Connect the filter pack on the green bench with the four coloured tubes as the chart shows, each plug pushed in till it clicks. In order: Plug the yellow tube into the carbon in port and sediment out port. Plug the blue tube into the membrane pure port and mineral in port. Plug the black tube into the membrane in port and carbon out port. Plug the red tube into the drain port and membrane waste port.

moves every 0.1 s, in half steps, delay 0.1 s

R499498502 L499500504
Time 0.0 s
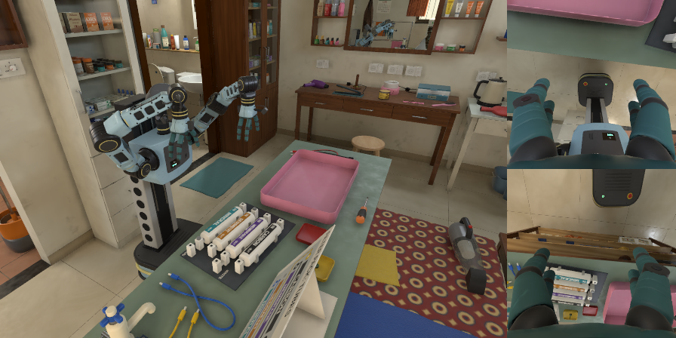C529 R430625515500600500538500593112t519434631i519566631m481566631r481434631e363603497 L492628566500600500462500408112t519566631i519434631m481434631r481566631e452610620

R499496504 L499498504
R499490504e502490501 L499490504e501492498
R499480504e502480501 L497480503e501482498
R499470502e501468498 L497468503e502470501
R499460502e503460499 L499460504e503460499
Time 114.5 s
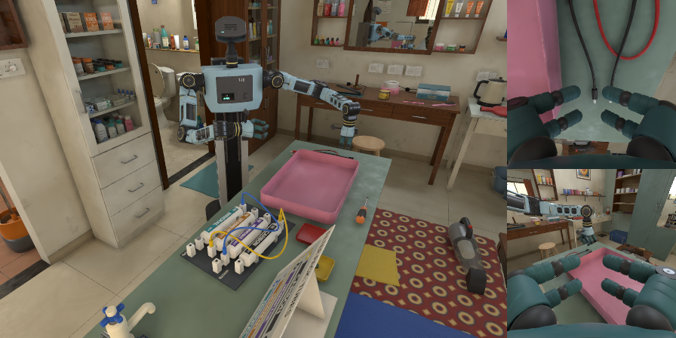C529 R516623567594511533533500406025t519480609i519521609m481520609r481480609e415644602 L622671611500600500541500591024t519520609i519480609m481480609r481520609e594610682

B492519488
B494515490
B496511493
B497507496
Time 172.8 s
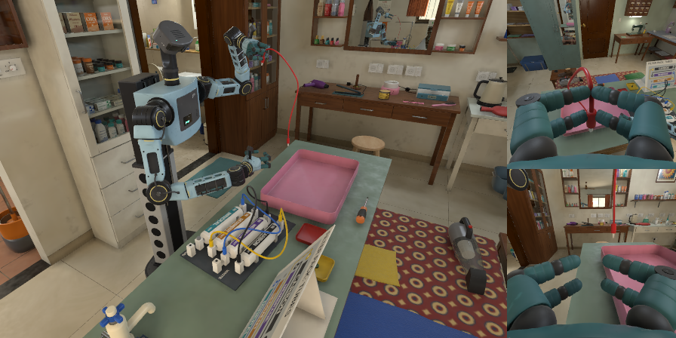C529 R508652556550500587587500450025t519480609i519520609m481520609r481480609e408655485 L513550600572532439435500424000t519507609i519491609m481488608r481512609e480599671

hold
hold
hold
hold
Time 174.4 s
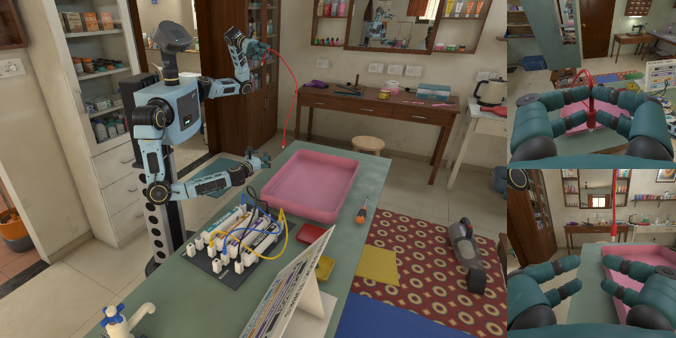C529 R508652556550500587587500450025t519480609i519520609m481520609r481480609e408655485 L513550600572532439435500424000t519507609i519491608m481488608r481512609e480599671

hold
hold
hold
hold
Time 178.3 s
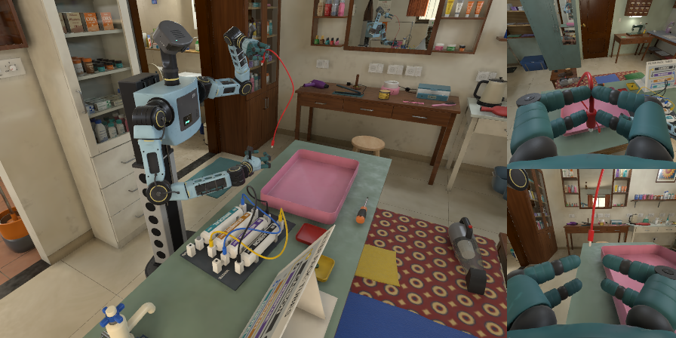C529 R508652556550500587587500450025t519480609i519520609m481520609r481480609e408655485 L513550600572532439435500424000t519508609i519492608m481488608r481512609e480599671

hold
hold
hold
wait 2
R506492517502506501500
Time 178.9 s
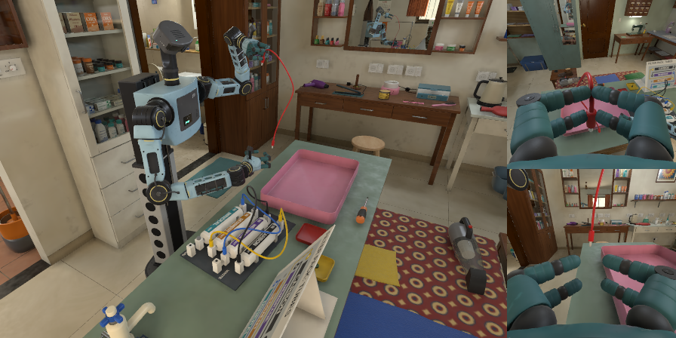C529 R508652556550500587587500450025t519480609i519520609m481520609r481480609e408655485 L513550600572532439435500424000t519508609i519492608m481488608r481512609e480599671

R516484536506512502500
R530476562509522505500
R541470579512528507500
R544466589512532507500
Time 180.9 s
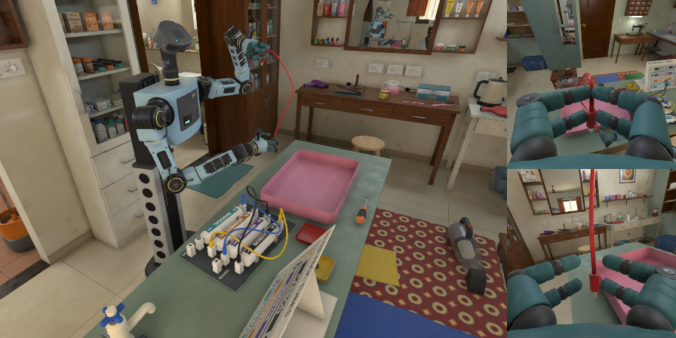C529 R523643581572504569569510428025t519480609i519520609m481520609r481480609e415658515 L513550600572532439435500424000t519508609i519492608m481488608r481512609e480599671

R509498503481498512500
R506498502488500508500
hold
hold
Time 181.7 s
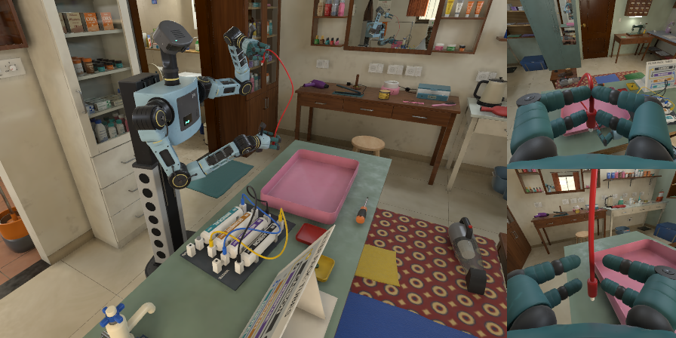C529 R525643582571517569569507428025t519480609i519520609m481520609r481480609e418657518 L513550600572532439435500424000t519508609i519492608m481488608r481512609e480599670

R497498497505500493500t500505500i500495500m500495500r500505500
hold
R497500497t500505500i500495500m500495500r500505500
Rt500505500i500495500m500495500r500505500
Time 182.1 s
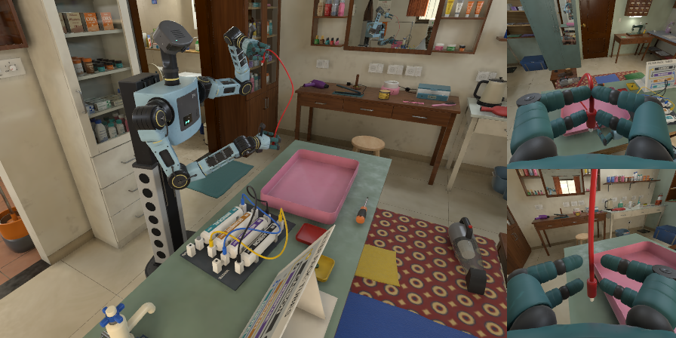C529 R525643582571514569569506428016t519484609i519517609m481516609r481483609e417658517 L513550600572532439435500424000t519508609i519492608m481488608r481512609e480599670

Rt500505500i500495500m500495500r500505500
Rt500505500i500495500m500495500r500505500
Rt500505500i500495500m500500499r500500499
Rt500505500i500495500
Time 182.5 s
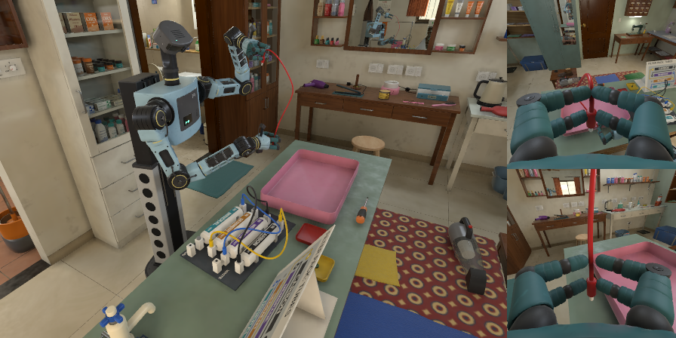C529 R525643582571514569569506428005t519490609i519511609m481513610r481487610e417658517 L513550600572532439435500424000t519508609i519492608m481488608r481512609e480599670

Rt500505500i500495500
Rt500506499i500494499
Rt500502498i500497498m500497499r500502499
Rt500504496i500494495m500494497r500506497
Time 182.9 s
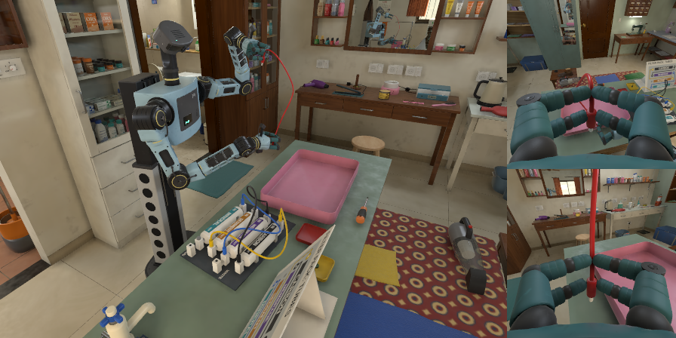C529 R525643582571514569569506428000t519493611i519509611m481514609r481486609e417658517 L513550600572532439435500424000t519508609i519492608m481488608r481512609e480599670

Rt500505495i500492493m500492496r500508496
Ri500492494r500508496
Rm500493496
hold
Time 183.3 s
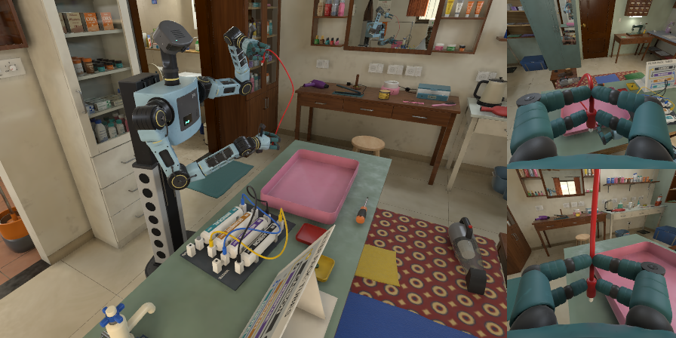C529 R525643582571514569569506428000t519493610i519509610m481512609r481488609e417658517 L513550600572532439435500424000t519508609i519492608m481488608r481512609e480599670

hold
hold
R494484493500490500500t500507494i500490492m500491494r500509494 L495494492503504503500
R491470484498480499500i500489492m500490493r500510493 L490492481506508507500
R484456464496468500500 L481498461512514513500
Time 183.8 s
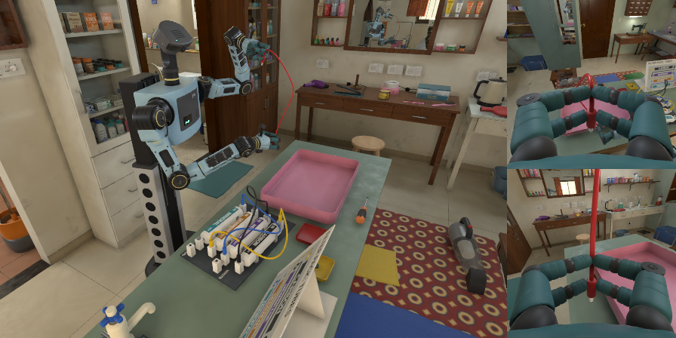C529 R525642582569514571571506430000t519493610i519509610m481512609r481488609e420657514 L513550600571533438434500425000t519507609i519492608m481488608r481512609e481597670

R476446444496460500500 L469514439517520517500
R467442423496454500500 L459534421520526520500
R461442409496456500500 L451554409522530521500i500508495m500509494
R460448406494460500500 L448568406523532519500
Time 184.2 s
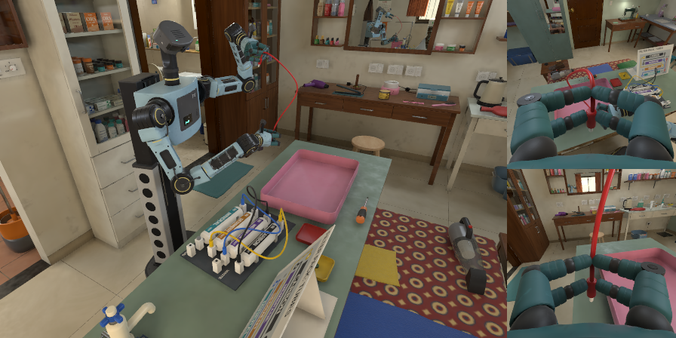C529 R520633572551516584585505448000t519493610i519508610m481512609r481488609e427654499 L508554589559547434426500433000t519507609i519492608m481488608r481512609e487592663

R461456409494466500500 L447574408522532517500
R463464411494472500500 L448580410520532514500
R463468411493476502500 L449582413519532513500
R463472411493478502500 L449584413517532511500
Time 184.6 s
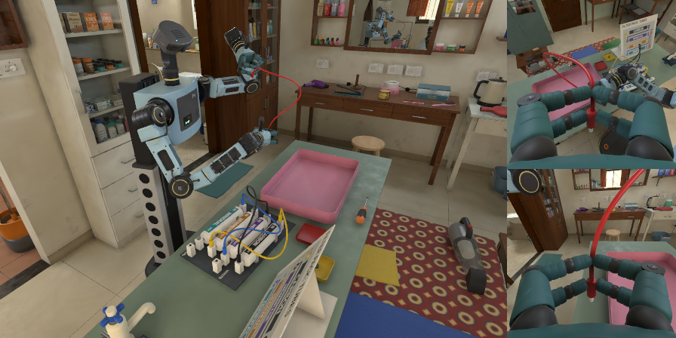C529 R513626556534520592593504464000t519493610i519508610m481512609r481488609e429650487 L499568573542561432414501448000t519508609i519492608m481488608r481512609e492594654

R463476411491480501500 L449586413517532511500
R462478413491482501500 L449588413516532508500
R464480414491482501500e498480459 L449588415517534506500
R464482414489484500500e499478461 L448590416517536506500
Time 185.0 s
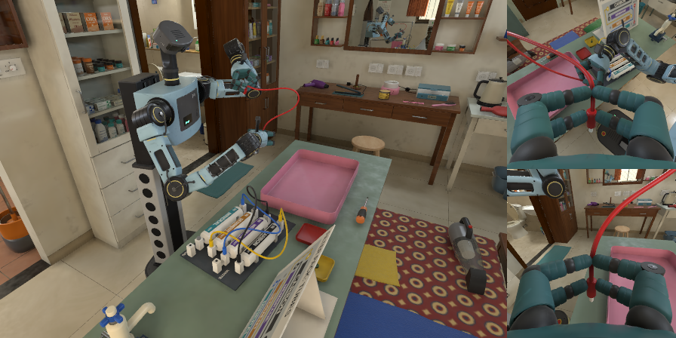C529 R507622541524525594597503475000t519493610i519508610m481512609r481488609e428647478 L490583557525570433406500465000t519508609i519492608m481488608r481512609e496599644

R464484414489486500500 L448590416518536504500
R465486416487486501500 L449590419516538504500
R466486419485486501500 L448590421514540503500
R465488421482488502500 L448590421515542501500
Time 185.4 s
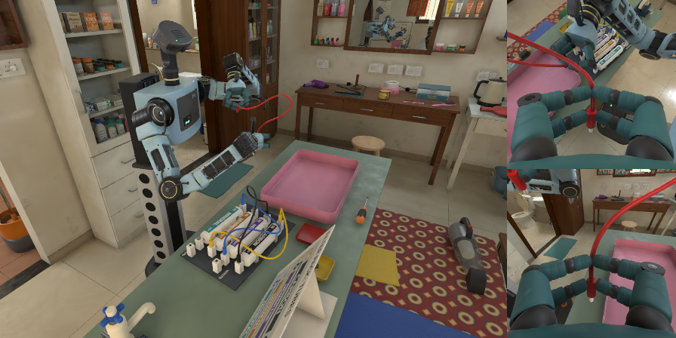C529 R500620526516532593598502482000t519493610i519508609m481512609r481488609e427643471 L480600543509578438401501487000t519508609i519492608m481488608r481512609e497604632

R465490421480488501500 L450590424515544501500
R469494429478490500500 L453582431513546499500
R474496439477490500500e496462458 L460572442511544500500
R481496459478492500500e496462460 L470552461509536499500
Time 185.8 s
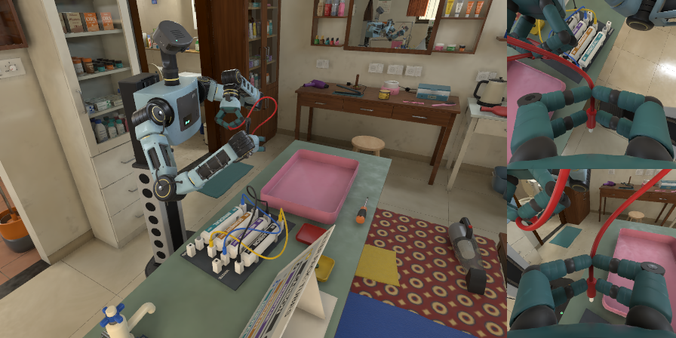C529 R495619512510542590599500488000t519493610i519508610m481512609r481488609e425637464 L472615530493583445401501514000t519508609i519492608m481488608r481512609e497609621

R488498476482494502500e497466467 L481534478506526500500
R493498491e499478480 L489516489503516499500
hold
R497498501498500499500
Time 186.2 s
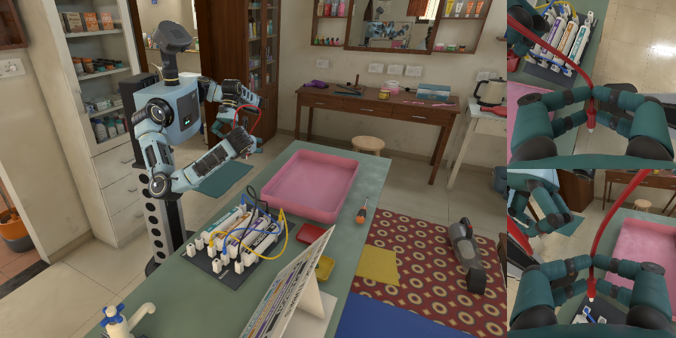C529 R493619507507551586600500492000t519493609i519508610m481512609r481488609e425632459 L468621525485585450404500529000t519508609i519493608m481488608r481512609e496610617

hold
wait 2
Rt500507495
R498500506 L499500504
L500500506
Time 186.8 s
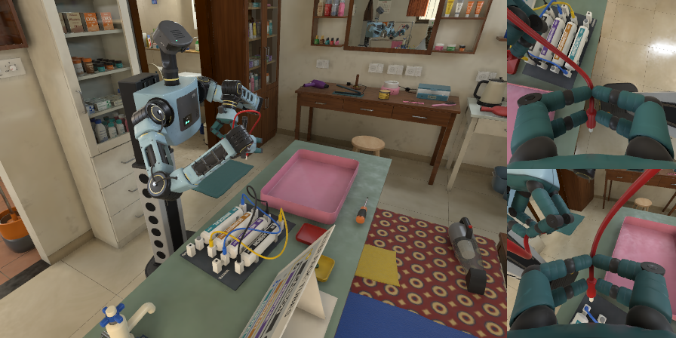C529 R493619507507551586600500492000t519493609i519508610m481512609r481488609e424632459 L468621525485585450404500529000t519508609i519493607m481488608r481512609e496611617

R500498506
hold
R499498504
hold
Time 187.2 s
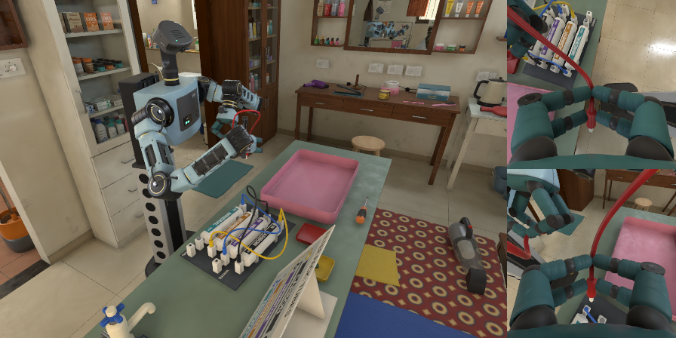C529 R493619508507551586600500492000t519494609i519509610m481512609r481488609e425632459 L468621525485585450404500529000t519508609i519493607m481488608r481512609e496611617

hold
hold
B500498500
B498493501
B496484501
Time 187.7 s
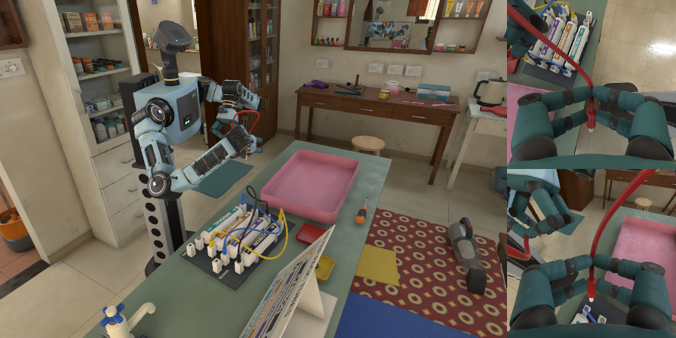C529 R492619507507551586600500492000t519494609i519509610m481512609r481488609e424633458 L468621524485585450404500529000t519508609i519493607m481488608r481512609e495611616

Ri500489491 B494474502
B492466502
L495500492 B490459503
B488452503
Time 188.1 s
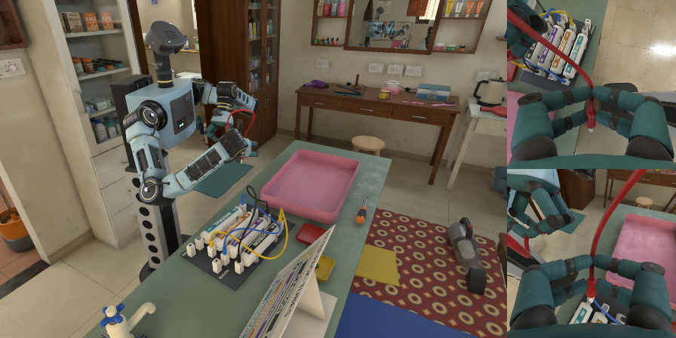C529 R486619495507551586600500492000t519494609i519509610m481512609r481488609e418633446 L462621512485585450404500529000t519508609i519493607m481488608r481512609e488611604

B487446504
B486442504
B485439504
B485438504
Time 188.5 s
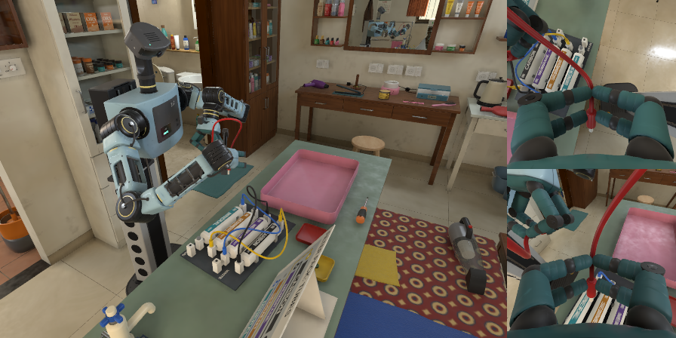C529 R475619473506551586600500493000t519494609i519509610m481512609r481488609e408633423 L450621490486585450404500527000t519508609i519493607m481488608r481512609e476611582

B485438504
B485439504
B486441504
B487445504
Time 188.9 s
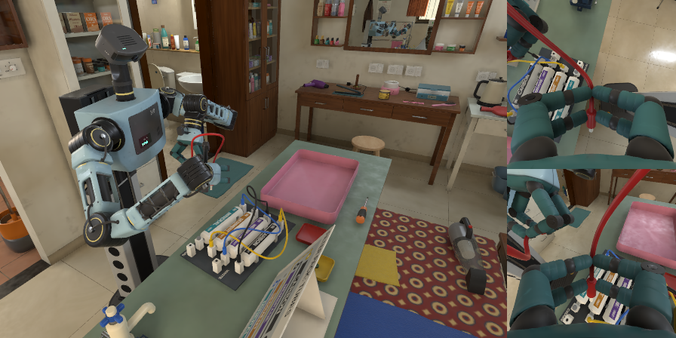C529 R462619447505551586600500495000t519494609i519509610m481512609r481488609e397633399 L437621463487585450403500526000t519508609i519493607m481488608r481512609e463611559

B488450503
B490456503
B492464502
B493472502
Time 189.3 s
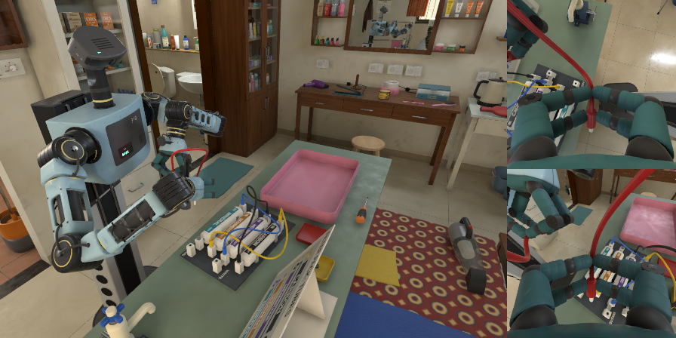C529 R455619432504551586600500496000t519494609i519509610m481512609r481488609e390633381 L430621448487585450403500525000t519508609i519493607m481488608r481512609e454611542

B495481501
B497490501
hold
hold
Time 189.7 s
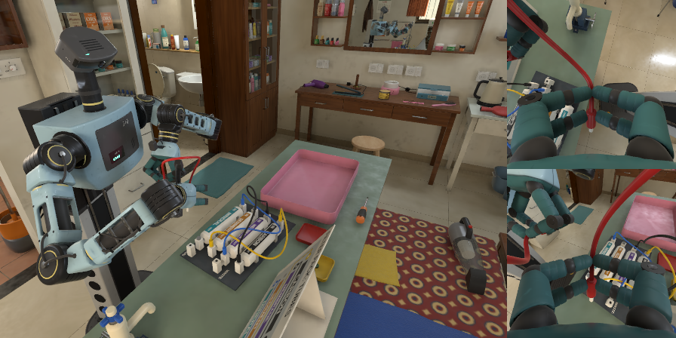C529 R453619427504551586600500496000t519494609i519509610m481512609r481488609e388633376 L428621444487585449403500525000t519508609i519493607m481488608r481512609e452611538

hold
hold
hold
hold
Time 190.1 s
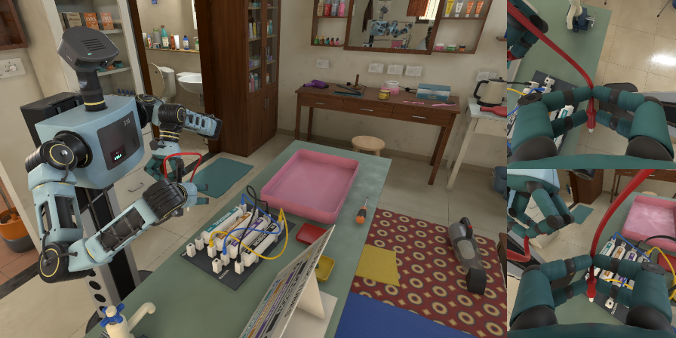C529 R453619428504551586600500496000t519494609i519509610m481512609r481488609e387633376 L428621444487585449403500525000t519508609i519493607m481488608r481512609e452611537

hold
hold
hold
hold
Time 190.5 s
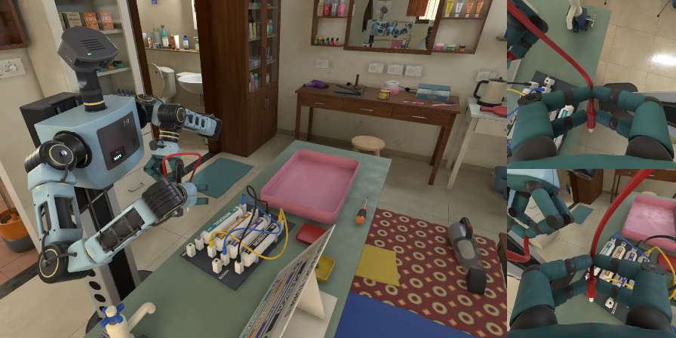C529 R453619428504551586600500496000t519494609i519509610m481512609r481488609e387633376 L428621444487585449403500525000t519508609i519493607m481488608r481512609e452611537

hold
R502504501504500500500 L502504501491498501500
R506512500509500499500 L508510496482498504500
R515524501513500499500 L516520491469496508500
R522534500517500500500 L523530485458494510500
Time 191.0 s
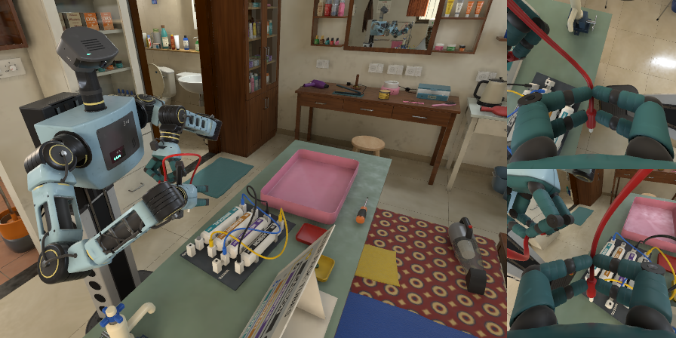C529 R454620427504548588600500496000t519494609i519509610m481512609r481488609e387634378 L429622443487582444403501524000t519508609i519493607m481488608r481512609e450615541

R529546498522500500500 L529542481451494512500
R534556496524500498500 L534552477445492511500
R538566495526502499500 L537560475443492511500
R538574495526502499500 L538570474441492510500
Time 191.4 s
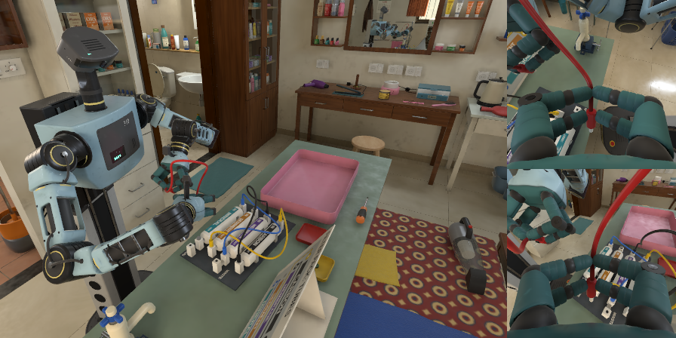C529 R460628426504535593600500496000t519494609i519509610m481512609r481488609e387638382 L434629439483561422402500521000t519508609i519493607m481488608r481512609e442630552

R538584495526502499500 L537580475441492510500
R536592496524500498500 L536592477441490508500
R529598496522500500500 L532598482446490508500
R522596498517502500500 L528598489456490505500
